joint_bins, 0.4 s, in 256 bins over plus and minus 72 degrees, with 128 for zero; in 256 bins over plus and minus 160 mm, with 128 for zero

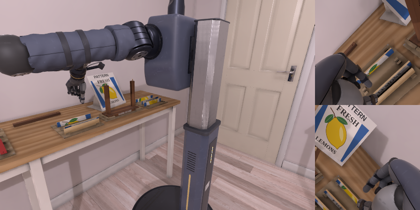R joints 25 70 -12 135 64 -82 36, 436 -291 276, 1 0 -100, 98 20 1, 5, tips 15 32 125, 16 61 125, 6 44 74, -10 40 66, -22 39 60. L joints 59 78 -74 136 48 -60 52, 419 254 173, -3 1 -100, -97 24 3, 5, tips 15 -32 125, 15 -61 125, 6 -44 75, -10 -40 66, -21 -39 60. Torso joints 747. Base. Camera -382 666 435, 58 -75 -33, -78 -62 2

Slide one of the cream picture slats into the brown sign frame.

129 127 127 128 127 127 128 15 128 128 128 128 128 128 128 128 128 128 128 128 128 128 128 128 129 128 128 128 128 128 15 128 128 128 128 128 128 128 128 128 128 128 128 128 128 128 128 128 128 124
